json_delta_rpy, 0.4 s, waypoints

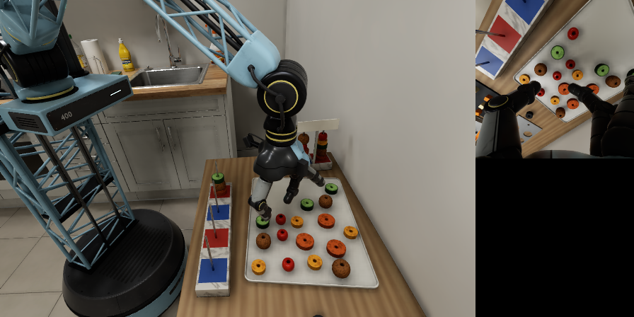R 833 -94 125, -2 0 -100, 49 87 -1, 52, tips 0 -39 176, 30 124 157, 0 36 178, -30 124 157. Camera 922 -511 546, -33 76 -56, 93 35 -7

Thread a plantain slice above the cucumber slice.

{"arm": {"position": {"x": 101.2, "y": -48.3, "z": -63.1}, "rotation": {"roll": 0.1, "pitch": -0.5, "yaw": 19.3}, "thumb": {"thumb_x": 0.0, "thumb_y": 0.7, "thumb_z": -0.1}, "index": {"index_x": 0.0, "index_y": -0.2, "index_z": 0.1}, "middle": {"middle_x": 0.0, "middle_y": -0.3, "middle_z": -0.1}, "ring": {"ring_x": 0.0, "ring_y": -0.1, "ring_z": 0.3}}}
